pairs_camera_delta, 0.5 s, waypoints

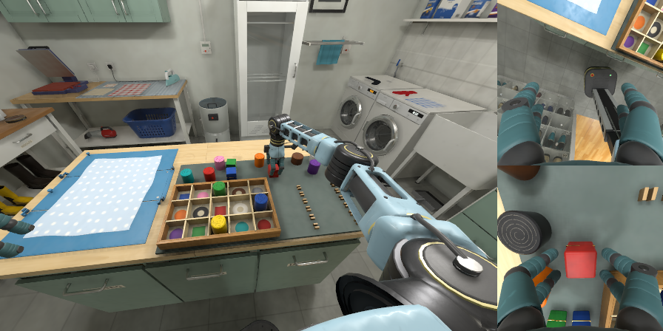R 118 7 777, 0 75 66, 11 66 -75, 60, tips 19 -38 130, 19 38 131, -19 38 131, -19 -38 131. L -403 126 221, 0 75 66, 89 -30 34, 112, tips 19 66 131, 19 -66 131, -19 -66 131, -19 66 131. Base. Head -26 41. Camera 581, 0 -75 -66

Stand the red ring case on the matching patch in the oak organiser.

R: position x=+0 y=+0 z=+0 grip=-13 thumb thumb_x=+0 thumb_y=+8 thumb_z=+0 index index_x=+0 index_y=-7 index_z=+0 middle middle_x=+0 middle_y=-8 middle_z=+0 ring ring_x=+0 ring_y=+8 ring_z=+0 | L: position x=+0 y=+0 z=+0 | base forward=+0 left=+0 turn_left=+0.0
